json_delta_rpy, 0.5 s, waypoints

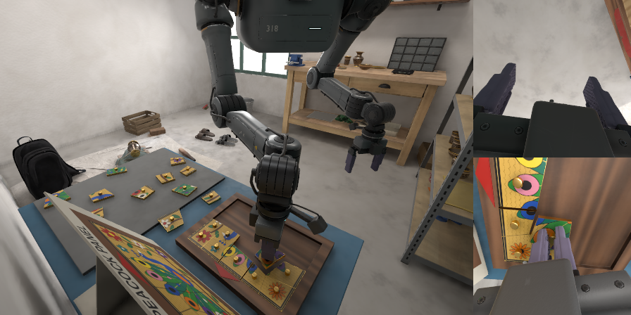R 515 -157 58, -1 0 -100, -88 47 1, 11. L 200 276 52, 0 0 -100, 0 -100 0, 94. Base. Camera 843 -271 496, -86 10 -49, 12 99 0

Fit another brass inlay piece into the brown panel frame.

{"right": {"position": {"x": -0.4, "y": -1.3, "z": -12.5}, "rotation": {"roll": 1.1, "pitch": 1.1, "yaw": 2.7}, "grip": 0.00}, "left": {"position": {"x": 0.1, "y": 0.0, "z": 0.1}}, "base": {"forward": 0.0, "left": 0.3, "turn_left": 0.0}}
